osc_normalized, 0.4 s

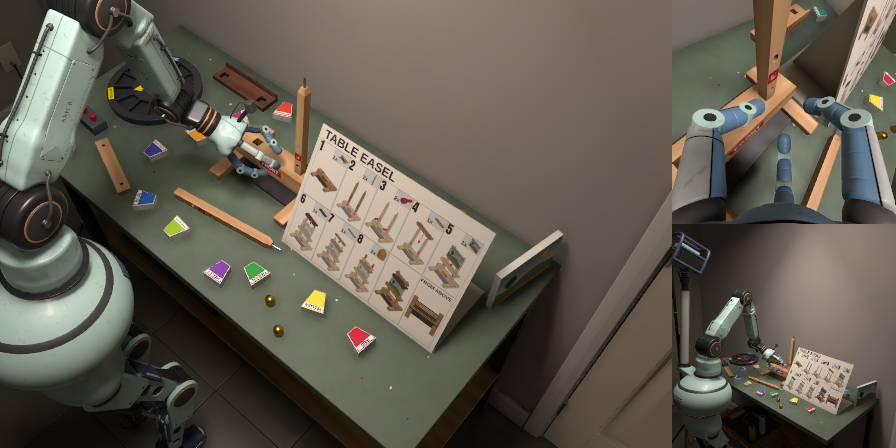R 475 -106 115, 39 -70 -60, -91 -38 -15, 51, tips 0 -33 146, 29 16 147, -29 17 147. Base. Camera -184 -900 1304, 43 39 -81, 67 -75 0

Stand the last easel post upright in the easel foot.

[-0.202, 0.035, -0.116, 0.425, -0.023, 0.144, 0.29, 0.000, 0.000, 0.000, 0.000, 0.000, 0.000, 0.000, 0.000, 0.000, 0.000, 0.000, 0.000]
